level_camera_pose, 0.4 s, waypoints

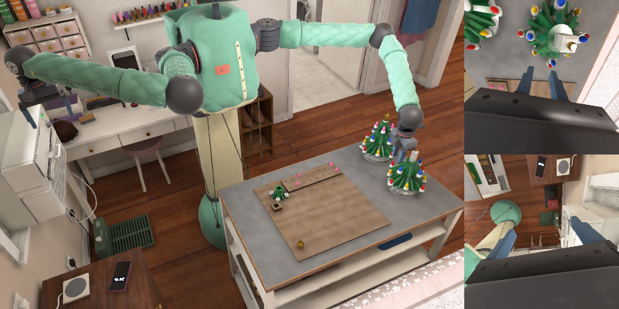R -664 583 933, 0 100 0, -88 0 -47, 110. L 629 993 1075, 0 100 0, 21 0 -98, 32. Base. Camera 1977, -6 65 76, 100 9 0
R334646483500600500412500453110 L657748519500600500521500402032 B500500500

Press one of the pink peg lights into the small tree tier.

L621758521500600500509500400024
